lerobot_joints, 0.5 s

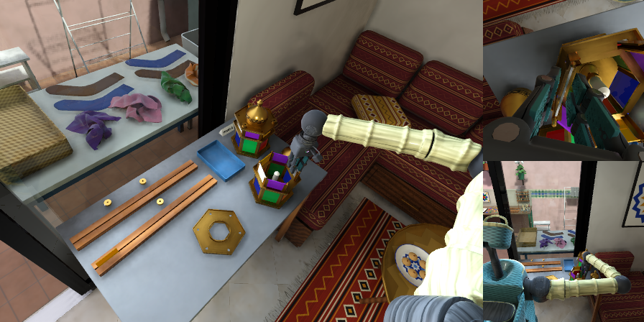R joints 106 87 60 111 -95 -76 -132, 570 -577 156, 0 0 -100, 40 92 0, 20. Torso joints 759. Base. Camera 278 83 948, 42 -48 -77, -63 -76 13
{"j1.pos": 105.7, "j2.pos": 86.7, "j3.pos": 59.7, "j4.pos": 111.4, "j5.pos": -94.7, "j6.pos": -76.5, "j7.pos": -131.6, "grip.pos": 18, "t1.pos": 759.4, "forward.pos": 0.0, "left.pos": 0.0, "turn_left.pos": 0.0}

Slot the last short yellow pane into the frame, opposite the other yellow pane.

{"j1.pos": 109.7, "j2.pos": 87.7, "j3.pos": 62.0, "j4.pos": 112.7, "j5.pos": -92.7, "j6.pos": -82.3, "j7.pos": -131.6, "grip.pos": 18, "t1.pos": 759.3, "forward.pos": 0.0, "left.pos": 0.0, "turn_left.pos": 0.0}
